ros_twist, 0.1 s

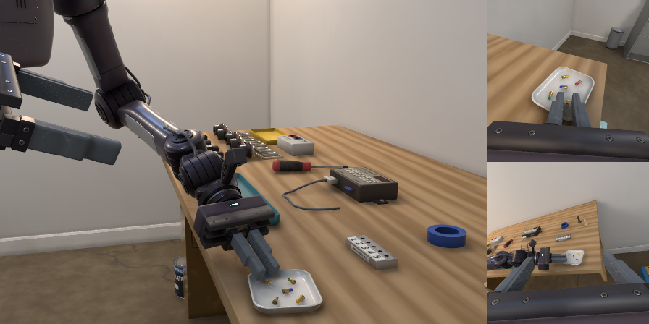R 443 -178 263, 52 78 -35, 74 -61 -28, 110. L 517 71 26, 73 -51 -46, -57 -82 0, 13. Camera 778 -565 334, -41 89 -22, 91 41 -1

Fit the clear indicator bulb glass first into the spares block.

right_twist: {linear: {x: 0.000, y: 0.000, z: 0.000}, angular: {x: 0.00, y: 0.00, z: 0.00}}
right_gripper: {position: 0.110}
left_twist: {linear: {x: 0.003, y: -0.004, z: -0.015}, angular: {x: 0.00, y: 0.00, z: 0.00}}
left_gripper: {position: 0.013}
